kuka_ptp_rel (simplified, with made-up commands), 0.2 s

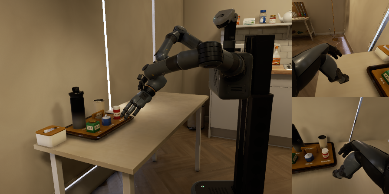R joints 122 57 -110 118 -111 74 -26, 536 -82 966, 42 27 -87, 57 -82 1, 59, tips 17 9 123, 27 84 124, 6 85 124, -13 40 67. L joints 93 78 -95 113 -130 76 -30, 601 261 919, 55 -16 -82, -28 -96 0, 71, tips 17 -3 123, 28 -90 125, 6 -91 124, -13 -40 66. Torso joints 567. Base. Camera 464 1370 1269, 4 -97 -24, -100 -4 -3

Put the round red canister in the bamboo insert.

R: PTP_REL {A1 1.74, A2 1.02, A3 0.90, A4 3.58, A5 1.39, A6 1.98, A7 1.65}
R: GRIP(58.6)
L: GRIP(71.0)
